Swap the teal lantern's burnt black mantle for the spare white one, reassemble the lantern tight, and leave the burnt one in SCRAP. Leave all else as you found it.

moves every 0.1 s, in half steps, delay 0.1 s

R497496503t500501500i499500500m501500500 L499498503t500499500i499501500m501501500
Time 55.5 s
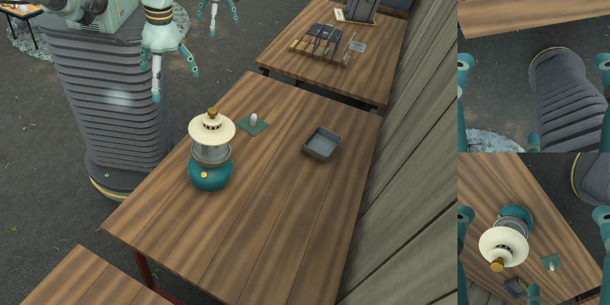C547 R465611418500600500512500599142t500418647i571541647m429541647e394555412 L494623532500600500488500401142t500582647i571459647m429459647e487575601

Rt500509500i492496500m508496500 L509498512t500491500i492505500m508505500
Rt500512500i490494500m510494500 L527498524t500488500i490506500m510506500
Rt500511500i491494500m509494500 L551498542t500489500i490505500m510505500
Rt500507499i491495499m509495499 L576498560t500492500i491505500m510505500
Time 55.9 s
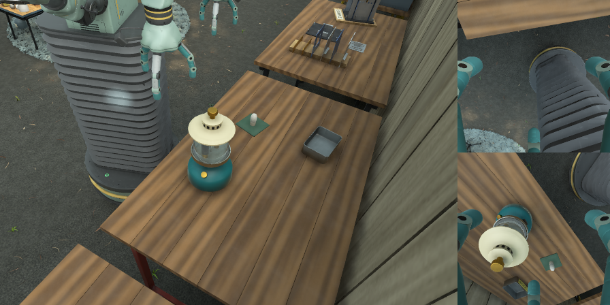C547 R464611418500600500512500599124t500430647i561535647m439535647e394555412 L497623534500600500488500401124t500570647i561465647m439465647e487575603

Rt500506500i491495500m509495500 L593498575t500494500i490505500m510505500
Rt500505500i491495500m509495500 L604498581t500495500i491506500m509506500
Rt500506500i490494500m510494500 L608498586t500494500i491506500m509506500
Rt500507500i490494500m510494500 L610498585t500493500i490506500m510506500
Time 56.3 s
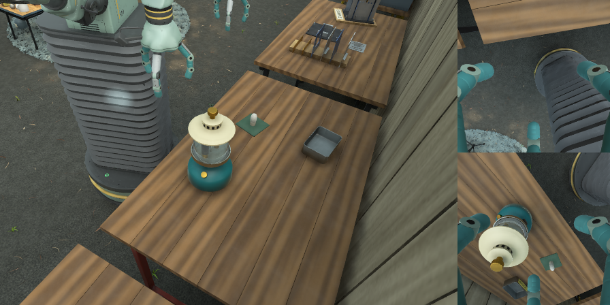C547 R465611418500600500512500599102t500437647i549529647m451529647e394555412 L512623545499600500488500401102t500562647i550472647m451472647e486574610

Rt500508500i490494500m510494500 L608498586t500492500i490505500m510506500
Rt500508500i490494500m510494500 L607498584t500492500i496502500m504502500
Rt500508500i490494500m510494500 L596498578t500492500i496502500m504502500
Rt500508500i490494500m510494500 L580498565t500492500i497502500
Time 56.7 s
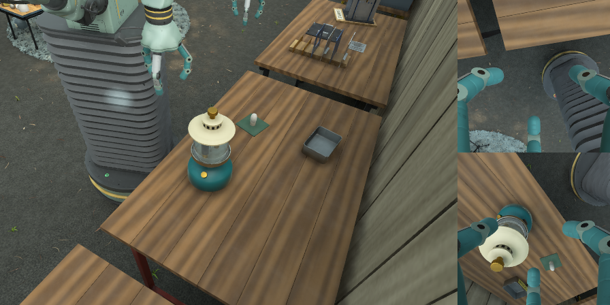C547 R465611418500600500512500599076t500448647i537522647m463522647e394555412 L528624557499600500489500401083t500552647i542476647m459476647e485573613

Rt500509500i489494500m511494500 L555498547t500503500i498501500
Rt500512500i489494500m511494500 Lt500489498i482510496m518510496
Rt500512500i495497500m505497500 Lt500495500i499501500m501501500
Rt500512500i495497500m505497500 Lt500486498i488507497m512507497
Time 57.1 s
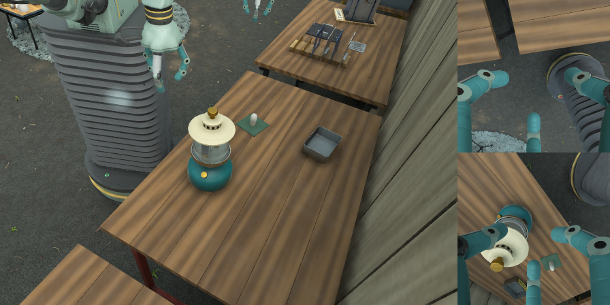C547 R465611418500600500512500599052t500459647i526515647m474515647e394555412 L535624563499600500488500401063t500545646i532481646m468482646e485573612

Rt500512500 Lt500501500i508496501m492496501
Rt500511497i484491494m516491494 Lm493496501
Rt500503500i499500500m501500500
Rt500501501
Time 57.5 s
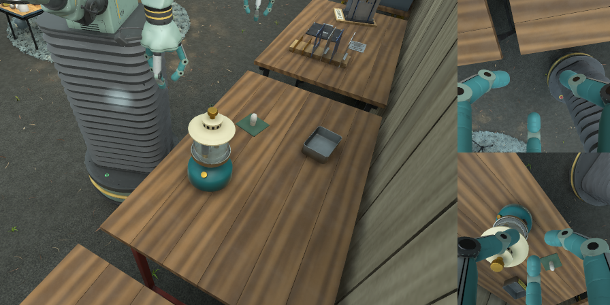C547 R465611418500600500512500599027t500474645i516510644m484510644e394555412 L535624563500600500488500401071t500544646i538479646m462478647e485573612

Li501499500
R495494504 L495496504
hold
Ri501500500m499500500
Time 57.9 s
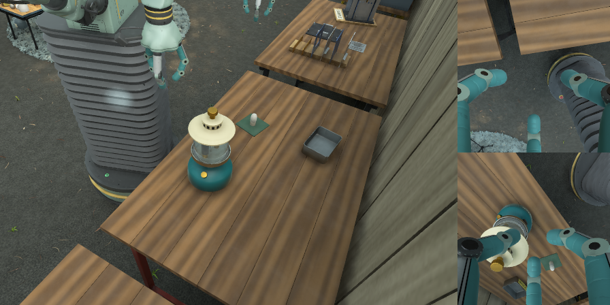C547 R464611418500600500512500599037t500473647i522514647m478514647e394555412 L535624563500600500488500401073t500544646i539478646m461478647e485573612

hold
hold
hold
B503496497
B508488492
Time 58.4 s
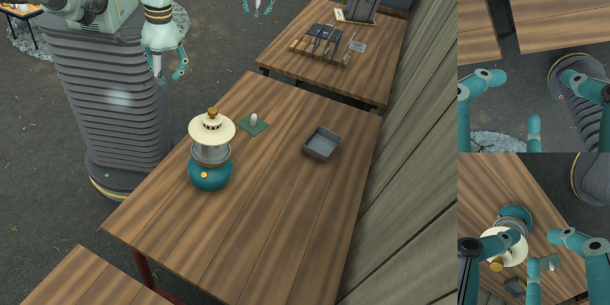C547 R464611418500600500512500599038t500473647i523513647m477513647e394554412 L535623563500600500488500401073t500544646i539478646m461478647e485573613

B514478485
B519469479
B525460473
B530452468
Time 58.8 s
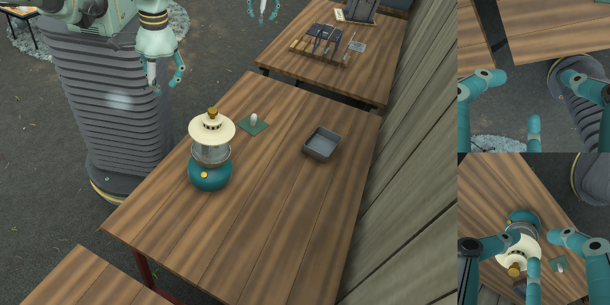C547 R463610402500600500517500599038t500473647i523513647m477513647e392555399 L542624543500600500483500401073t500544646i539478646m461478647e494573594

B533446463
B535441460
B537439458
B538437458
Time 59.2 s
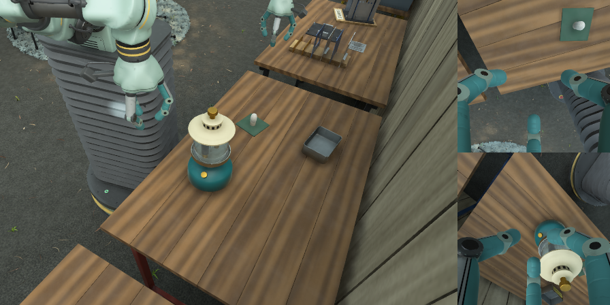C547 R459611374500600500526500596038t500473647i523513647m477513647e388555381 L550624507500600500474500403073t500544646i539478646m461478647e506573568

B538438458
B537439459
B535443461
B531448465
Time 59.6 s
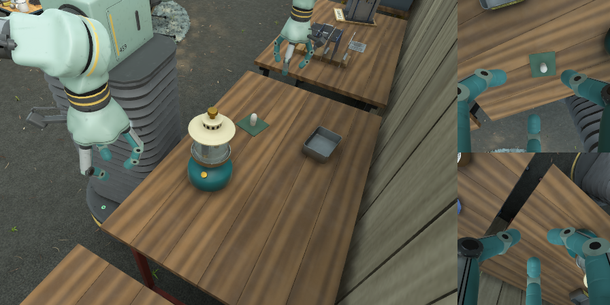C547 R448611335500600500538500592038t500473647i523513647m477513647e378555349 L556624456500600501462500408073t500544646i539478646m461478647e521573517

B527456470
B523464475
B518472481
B512481487
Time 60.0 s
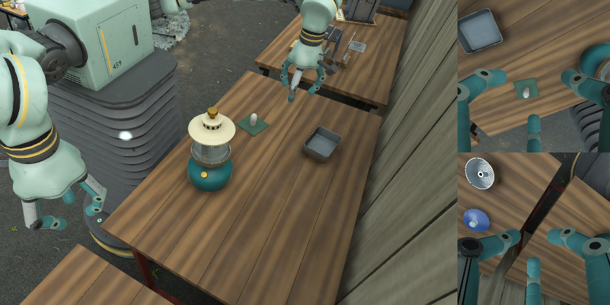C547 R440611316500600500545500590038t500473647i523513647m477513647e372554336 L556623429500600501456501410073t500544646i539478646m461478647e526573496

hold
hold
hold
hold
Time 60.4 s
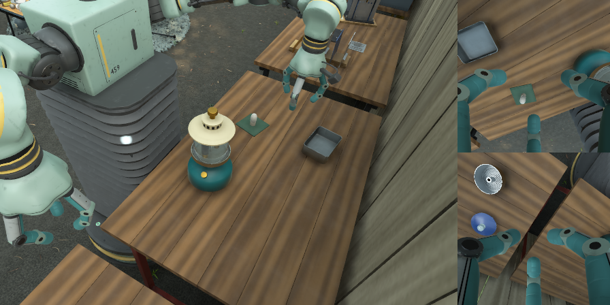C547 R439611312500600500546500589038t500473647i523513647m477513647e370554331 L556623423500600500454500411073t500544646i539478646m461478647e527573488

hold
hold
hold
hold
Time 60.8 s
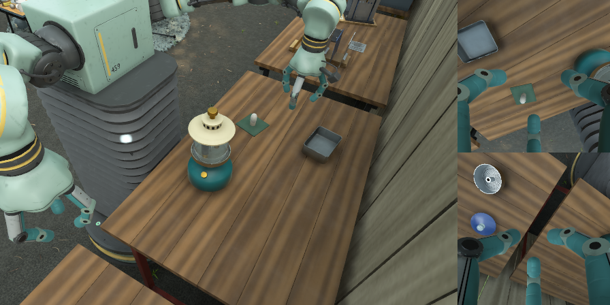C547 R439611312500600500546500589038t500473647i523513647m477513647e370555331 L556623423500600500454500411073t500544646i539478646m461478647e527573487

hold
hold
hold
hold
